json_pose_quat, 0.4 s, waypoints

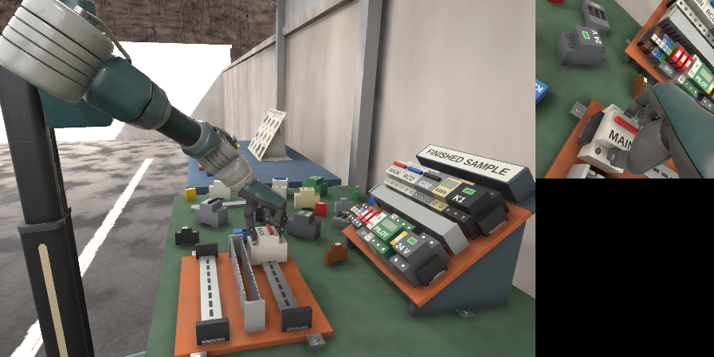R 402 -351 75, 0 -2 -100, 99 -16 1, 26, tips 15 18 124, 15 72 125, 6 45 62, -10 42 56, -22 42 51. Base. Camera 153 -981 390, 35 90 -27, 93 -37 0
{"arm": {"position": [0.402, -0.351, 0.075], "rotation": [0.009, 0.760, 0.650, -0.005], "gripper": 0.026, "thumb": [0.015, 0.018, 0.124], "index": [0.015, 0.072, 0.125], "middle": [0.006, 0.045, 0.062], "ring": [-0.010, 0.042, 0.056], "little": [-0.022, 0.042, 0.051]}, "base": [0.000, 0.000, 0.000]}

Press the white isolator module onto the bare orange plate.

{"arm": {"position": [0.401, -0.352, 0.074], "rotation": [0.005, 0.761, 0.649, -0.009], "gripper": 0.011, "thumb": [0.016, 0.035, 0.121], "index": [0.017, 0.055, 0.121], "middle": [0.006, 0.044, 0.063], "ring": [-0.010, 0.043, 0.056], "little": [-0.021, 0.041, 0.051]}}
